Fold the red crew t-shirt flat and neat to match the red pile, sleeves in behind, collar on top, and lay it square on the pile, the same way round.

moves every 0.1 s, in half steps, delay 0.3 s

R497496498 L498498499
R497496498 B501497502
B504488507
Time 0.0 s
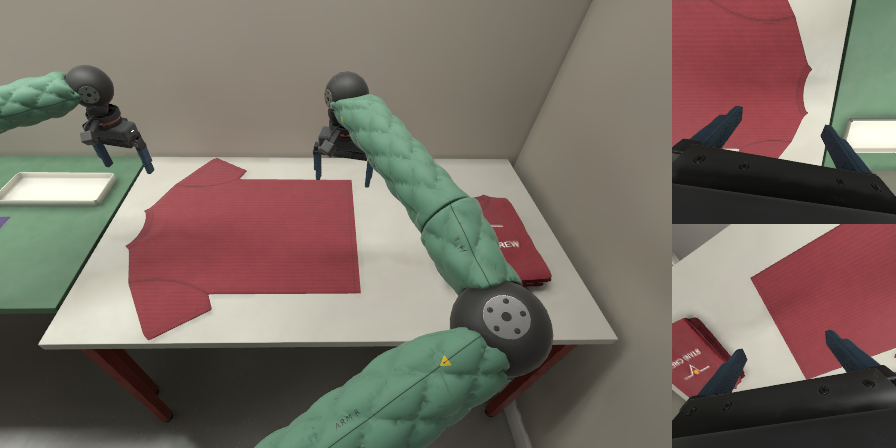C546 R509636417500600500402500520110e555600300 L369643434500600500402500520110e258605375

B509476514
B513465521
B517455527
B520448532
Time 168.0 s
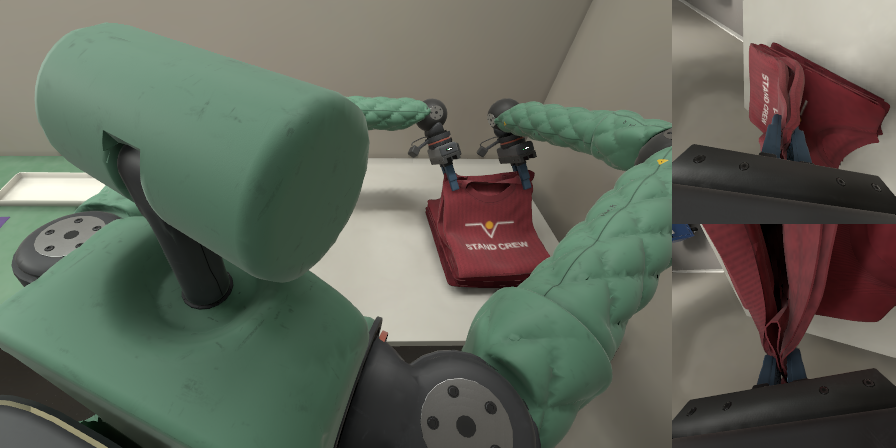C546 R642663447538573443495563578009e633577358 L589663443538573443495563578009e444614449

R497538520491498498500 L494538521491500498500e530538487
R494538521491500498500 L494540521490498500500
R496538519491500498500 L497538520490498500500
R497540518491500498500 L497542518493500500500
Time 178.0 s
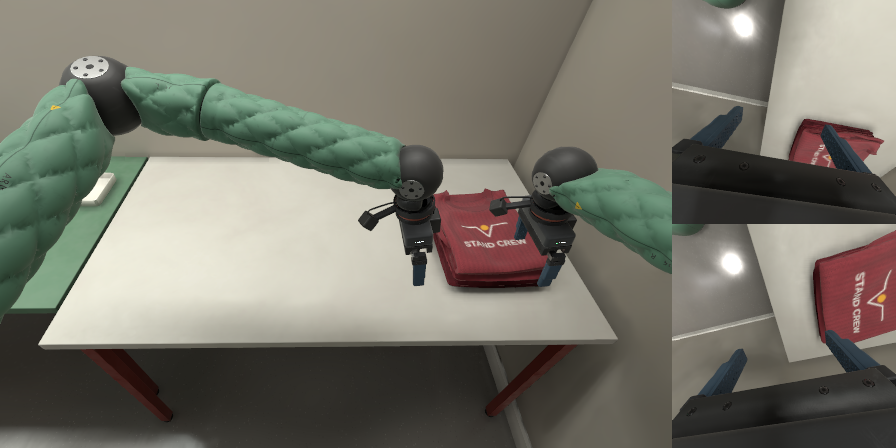C546 R604639361518598500498501600110e629565239 L544639360517599500498500600109e410564377

hold
R497498500 L497498500
hold
hold
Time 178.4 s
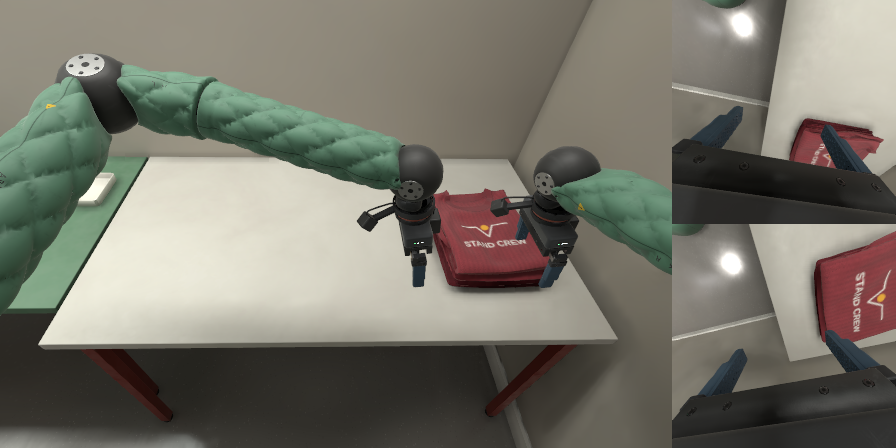C546 R604638360518598500498500600110e629565239 L544638359517598501498500600109e410564377

hold
hold
hold
hold
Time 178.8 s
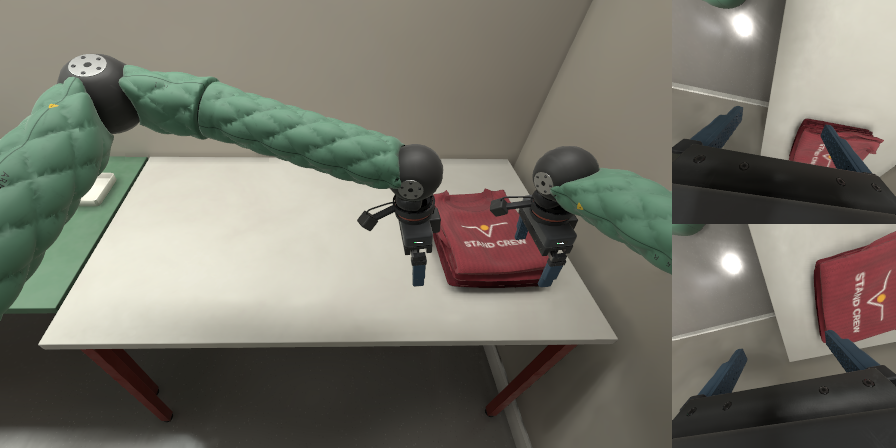C546 R604638360518598500498500600110e629565239 L544638359517598501498500600109e410564377

hold
hold
hold
hold
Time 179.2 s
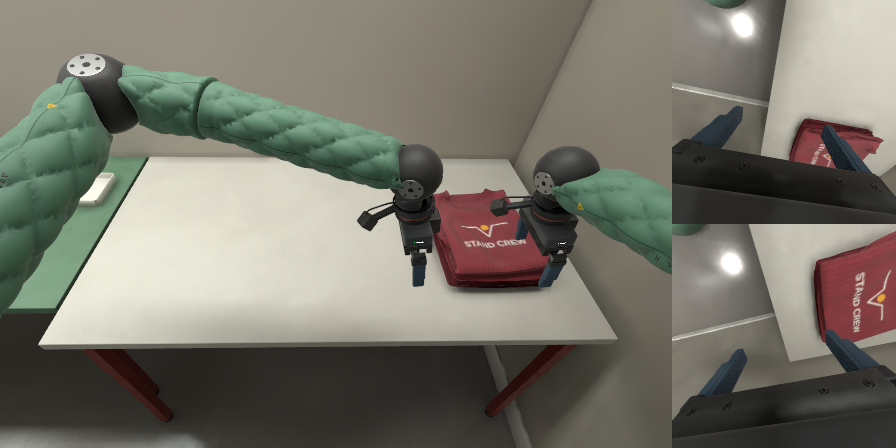C546 R604638360518598500498500600110e629565239 L544638359517598501498500600109e410564377

hold
hold
hold
hold
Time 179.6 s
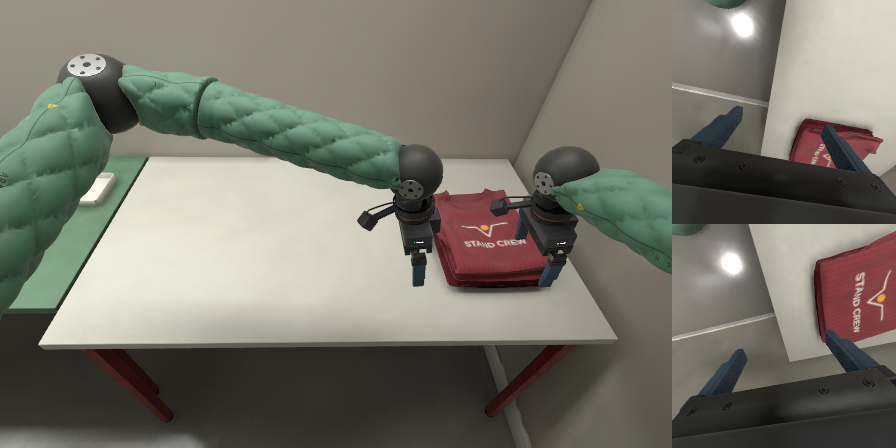C546 R604638360518598500498500600110e629565239 L544638359517598501498500600109e410564377

done
